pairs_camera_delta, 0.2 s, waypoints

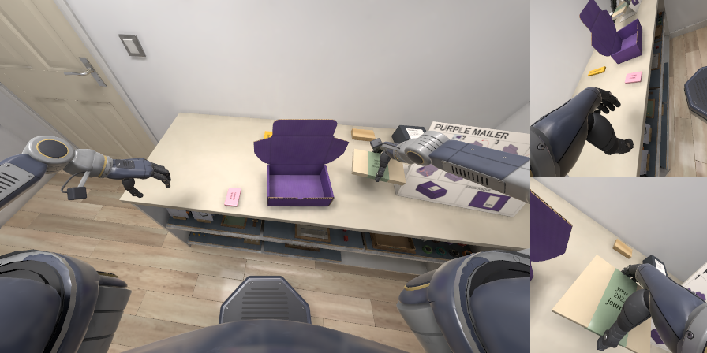R 427 -46 679, 1 57 82, 30 -79 54, 96, tips 16 -26 117, 22 110 121, 4 110 123, -12 109 121, -29 105 102. L -363 40 575, 0 59 81, -87 40 -29, 68, tips 15 -5 124, 21 -88 125, 4 -88 125, -12 -89 122, -27 -91 109. Base. Head 0 54. Camera 653, 0 -59 -81

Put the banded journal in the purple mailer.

R: position x=-3 y=-1 z=-2 rotation rx=+0.0 ry=+0.1 rz=-0.2 thumb thumb_x=-4 thumb_y=+16 thumb_z=+5 index index_x=+0 index_y=-20 index_z=+5 middle middle_x=+0 middle_y=-9 middle_z=+1 ring ring_x=+1 ring_y=-12 ring_z=+3 little little_x=+0 little_y=+0 little_z=+0 | L: position x=-3 y=+1 z=+0 rotation rx=+0.0 ry=+0.1 rz=-0.1 grip=-1 thumb thumb_x=+0 thumb_y=+0 thumb_z=+0 index index_x=+0 index_y=+0 index_z=+0 middle middle_x=+0 middle_y=+0 middle_z=+0 ring ring_x=+0 ring_y=+0 ring_z=+0 little little_x=+0 little_y=+0 little_z=+0 | head pan=+0.1 tilt=-0.1
